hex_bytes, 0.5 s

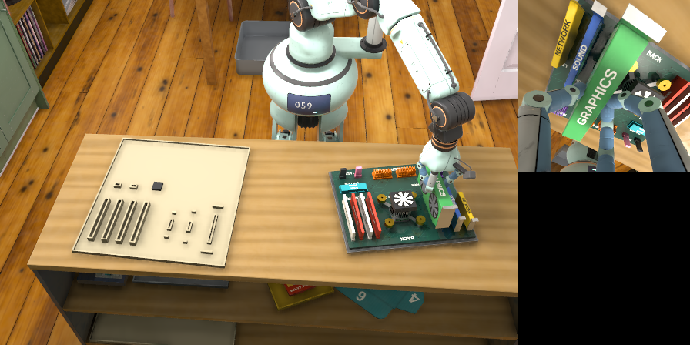R 411 1048 896, 3 100 0, -100 3 -6, 19, tips 0 -33 146, 6 8 141, -4 8 140. Base. Camera 1176, -3 74 67, 100 4 0

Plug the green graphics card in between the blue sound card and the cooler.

7FB806884800800800CDD800800800800800800800800800800800800
